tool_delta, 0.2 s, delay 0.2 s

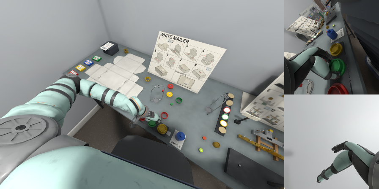R 578 45 213, 79 58 20, 16 -51 85, 81, tips 13 -10 103, 18 89 104, 3 90 105. L 43 567 170, 0 100 0, -100 0 7, 36, tips 12 -13 104, 17 -62 105, 3 -62 105. Base. Head 17 52. Camera 596, -3 84 54, 100 3 0

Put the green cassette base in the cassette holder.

R552451527534553507500t500500500i500500500m500500500 L500500500500500500485t501485497i500509498m500504499 B500500500
